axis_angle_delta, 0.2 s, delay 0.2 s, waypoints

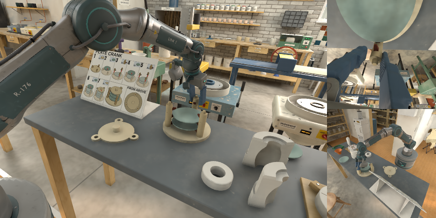R 760 -293 975, 35 -7 -93, 33 94 5, 37. Base. Camera -14 -467 1316, 82 34 -46, 41 -91 6

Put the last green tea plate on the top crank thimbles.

position: 0.0 0.0 4.0
